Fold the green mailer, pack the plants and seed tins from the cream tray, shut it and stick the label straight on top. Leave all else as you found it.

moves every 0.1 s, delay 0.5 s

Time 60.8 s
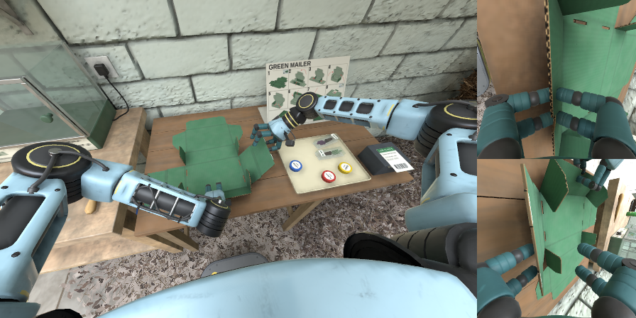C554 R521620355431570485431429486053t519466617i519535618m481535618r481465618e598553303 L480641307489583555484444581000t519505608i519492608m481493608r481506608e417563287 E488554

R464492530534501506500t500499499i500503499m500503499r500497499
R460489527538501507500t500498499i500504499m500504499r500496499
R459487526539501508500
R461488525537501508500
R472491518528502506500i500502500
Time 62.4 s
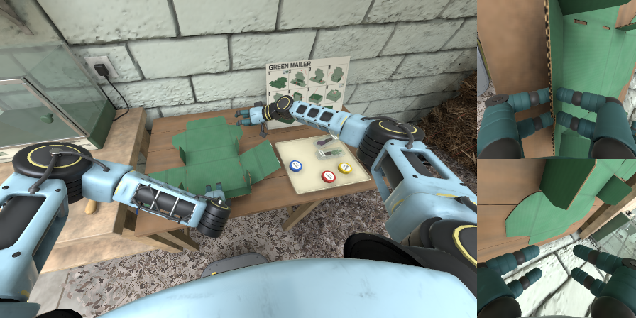C554 R501619388422554531439446442041t519471613i519529613m481528613r481471613e584568309 L480642307489583555484444581000t519506608i519492608m481493608r481506608e418563287 E488554

L500500499t500514501i500486501r500514501
Lt500510501i500492501m500491500r500510501
Lm500497500r500504501
Li500501500
L500497497t500505502i500496502m500495502r500505502
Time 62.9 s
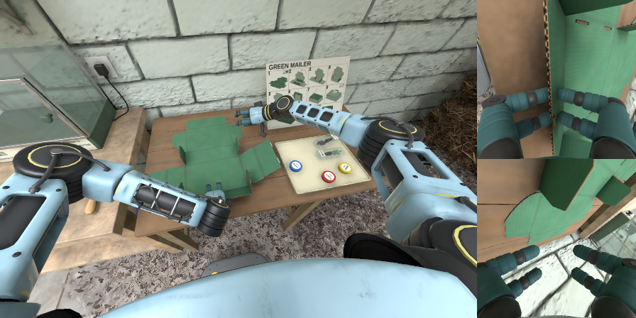C554 R501619388422554531439446442041t519471613i519529613m481528613r481471613e584568308 L480642307489583554484444582005t519509608i519488608m481489608r481510608e418563286 E488554

L502483485t500506503i500494503m500494503r500506503
L504467474
L505453472
R496500498e495496504 L503447479500499500500
R477503496e484498508 L500458491499493498500
R458509495 L497474501497487496500
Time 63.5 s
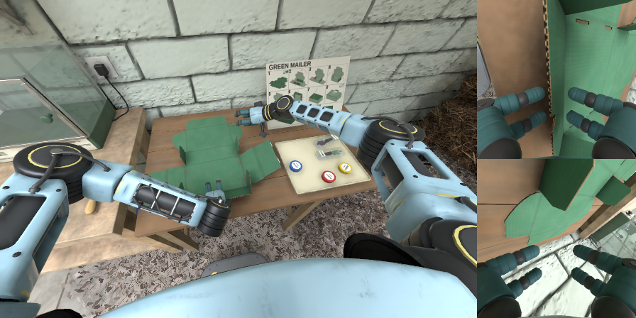C554 R501619388422554531439446442041t519471613i519529613m481528613r481471613e584568308 L480641306489583555484444581033t519525610i519476610m481476610r481524610e418563286 E488554

R454523494 L495490508495481494500
R464536495 L493499511495478492500
R479532496 L494503513495477492500
R491520497 L494505513495477492500
L495506513495477492500
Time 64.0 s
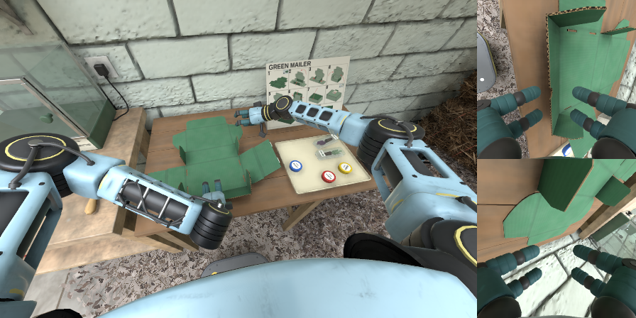C554 R495620387422554531440445442041t519471613i519529613m481528613r481471613e580567310 L481624300488584553478446581038t519527612i519473612m481473612r481527612e416557287 E488554

L494506513495478492500
L494505513495478491500
L493505514495477491500
L493505514495477491500
L493506514495477492500
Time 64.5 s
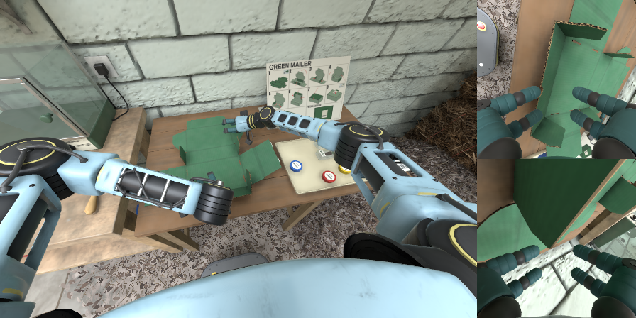C554 R486630386422554531440446442041t519471613i519529613m481528613r481471613e572574311 L479625305482589542449455573038t519527612i519473612m481473612r481527612e414561285 E488554

L494506513495478492500
L494506514495478492500e496505497
L493506514495477492500
L493505514495477492500
L493505514495477492500
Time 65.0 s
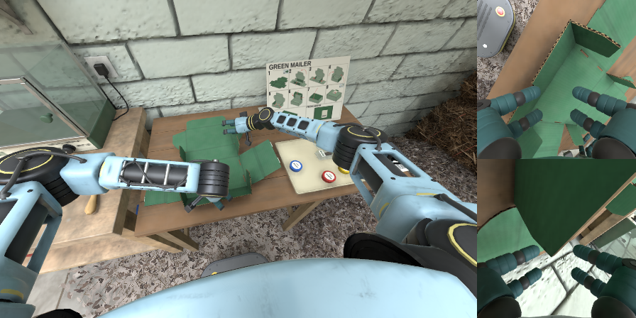C554 R486630386422554531439446442041t519471613i519529613m481528613r481471613e572574311 L476627310482594529423468556038t519527612i519473612m481473612r481527612e412565283 E488554

L493505513495477491500
L493506513495477491500
L493506513495477492500
L493506514495478492500
L493506513495478492500
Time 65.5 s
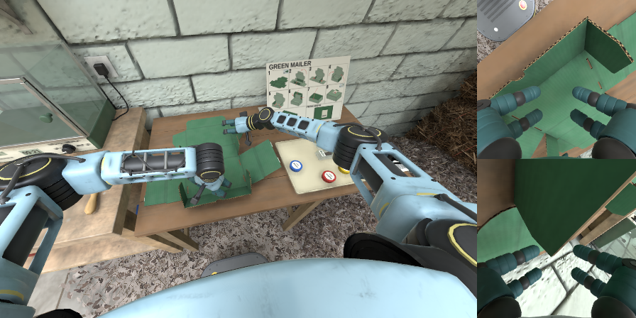C554 R486630386422554531439446442041t519471613i519529613m481528613r481471613e572574311 L474629315485597517408479533039t519527612i519473612m481473612r481527612e410567282 E488554

L493508513495478492500
L493514511495478492500
L495528509497484494500
L497541505t500502501i500499501m500498501r500502501
L499540502
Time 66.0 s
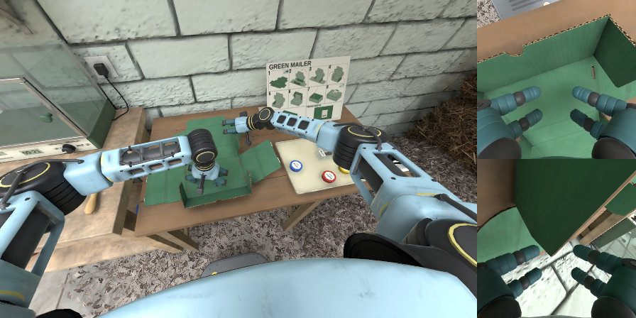C554 R486630386422554531439446442041t519471613i519529613m481528613r481471613e572574311 L472632321492600506400492503039t519527612i519473612m481473612r481527612e409570280 E488554

L499532500t500501501r500501501
L500523498
L500518499
L500512498
hold
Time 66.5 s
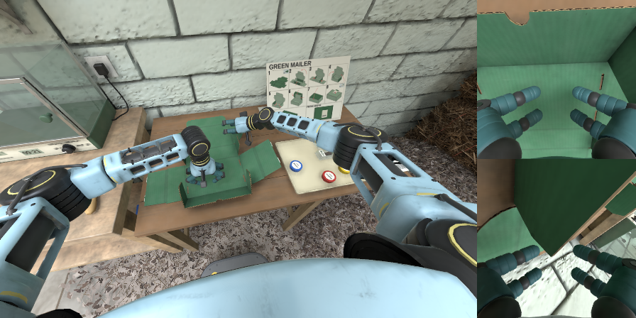C554 R486630386422554531439446442041t519471613i519529613m481528613r481471613e573574311 L470642325500600499402500481040t519528612i519472612m481472612r481528612e410576279 E488554

Li500499501m500499501
Lt500501501r500501501
hold
hold
hold
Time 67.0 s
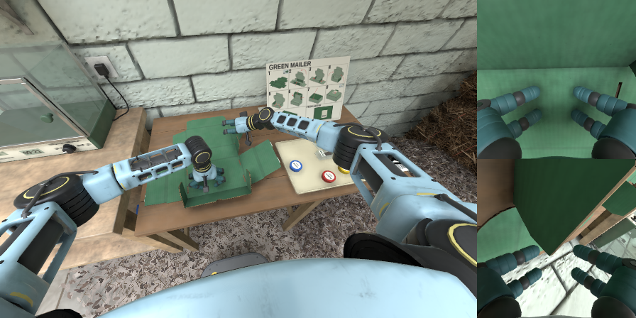C554 R486630386422554531439446442041t519471613i519529613m481528613r481471613e572574311 L470648326500600500402500481040t519528612i519472612m481472612r481528612e411579279 E488554

hold
R500500501 Li500498502
Lt500502502m500498502
hold
R500500501 Lr500502502
hold
Li500497502
hold
R499501498500499500500 Li500497503m500497502
R497507487500498500500 Lt500503502
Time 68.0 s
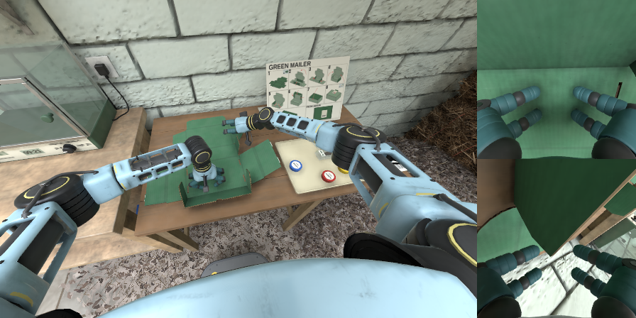C554 R486630387422554531439446442041t519471613i519529613m481528613r481471613e572574312 L470648326500600500402500481040t519528612i519472612m481472612r481528612e411578279 E488554

R494512476500497500500
R496507473 Lm500497503
R498498475e517490499 Lt500503503i500496503
R502486477 Lr500503502
R504479475
R506477469 Lm500496502
R507478463 Li500495503
R508482459
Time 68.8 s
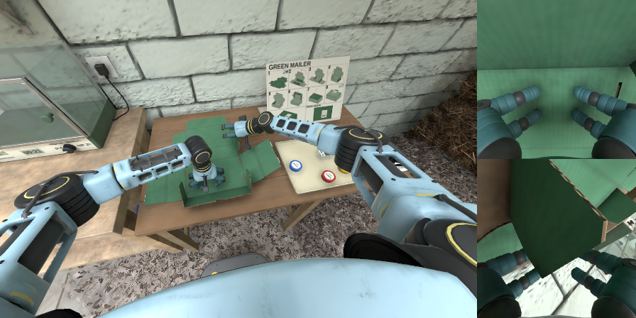C554 R485632380421554530441446440041t519471613i519529613m481528613r481471613e576574310 L470648326500600500402500481040t519528612i519472612m481472613r481528613e411578279 E488554

R509488458
R509495458 Lm500495503
R508501459 Li500494503
R507506462
R506510467
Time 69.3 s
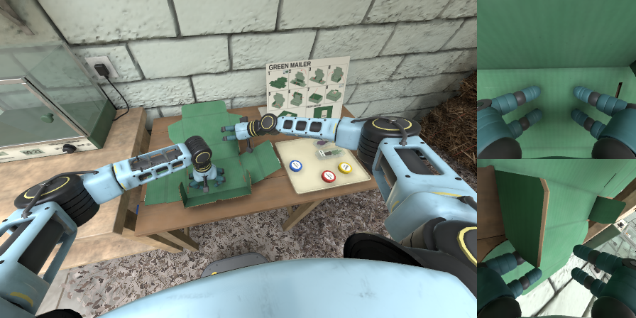C554 R487624370421554530441447439042t519471613i519529613m481528613r481471613e586562310 L470648326500600500402500481040t519528613i519472613m481472613r481529613e411578279 E488554

R504509478
Lt500504503
Li500494503m500494503r500503503
R500502498 Li500493503
Rt500499501
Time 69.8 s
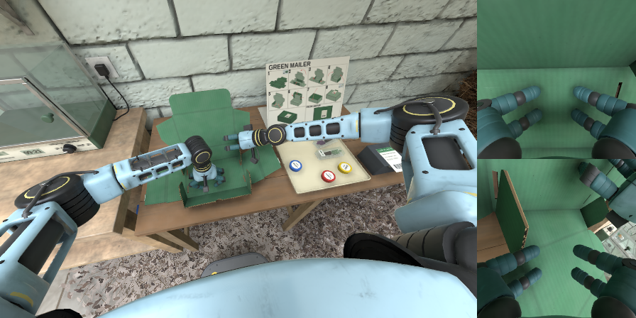C554 R491623354421554530441447440041t519472612i519529613m481528613r481471613e591551309 L470648326500600500402500481040t519528613i519472613m481472613r481528613e411579279 E488554

hold
Rt500498501 Lr500504502
Rt500498501 Lt500504502m500494502
L499507499
Rt500498501 L498488498e495492501
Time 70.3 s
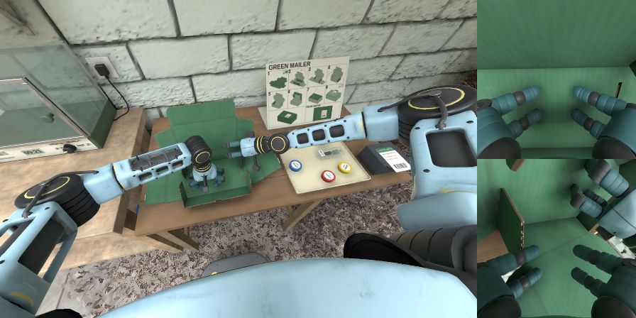C554 R491624350421554529441446440040t519472612i519529613m481528613r481471613e591549309 L470648326500600500402500481040t519528613i519472613m481472613r481528613e411579279 E488554

L496465497500498500500e489483502
Rt500497502 L496445496m500496501r500502501e485475502
Rt500496502 L495435494500498499500t500499499i500501499m500501499r500499499
Rt500495502 L494445491501499493500t500498498i500503497m500502498r500498498
L491459488502499486500
L490473484504500480500i500502498m500502499
Rt500495502 L489481482505500476500t500499499
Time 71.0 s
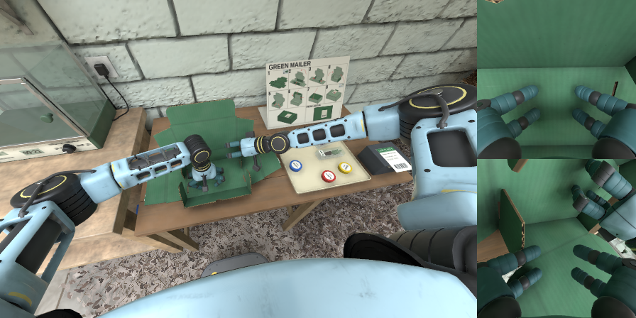C554 R492623350421555529440446440039t519473612i519529613m481528613r481471613e591548308 L469640325500600500402500479047t519531615i519468616m481469615r481531615e409574279 E488554

L489485480505500475500
L489486480505500474500
L489487480505500474500
L489488481506500474500
L490488481506500474500
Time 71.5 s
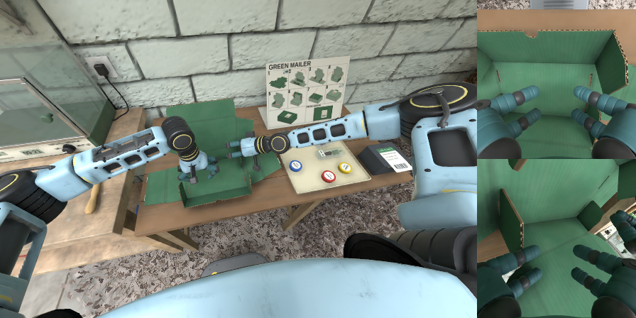C554 R492623350421555529440446440040t519472613i519529613m481528613r481471613e591548308 L467625321515599504404516478042t519529613i519471613m481471613r481529613e396571271 E488554

L490490482506500475500
Rt500495501 L491495486505500478500
L492502491504500483500
L494511499502500489500
Rt500496501 L496518507
